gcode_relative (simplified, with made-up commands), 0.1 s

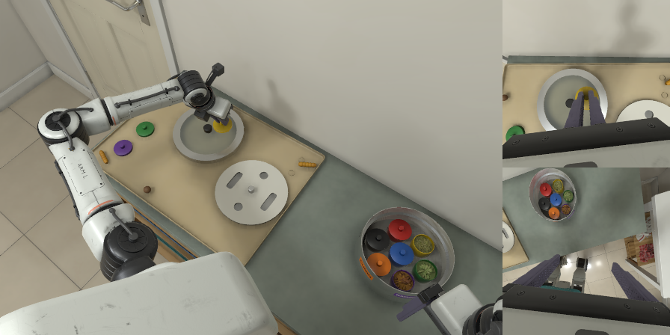R 416 -145 1155, 0 0 -100, 0 -100 0, 128. L 395 630 896, 32 22 -92, 57 -82 0, 12. Base. Camera 155 -80 1808, 22 48 -85, 89 -46 -3

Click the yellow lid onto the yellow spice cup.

T2 G91 G1 X10.1 Y-20.5 Z1.7 A-0.1 B-0.1 C-1.5 S0.3
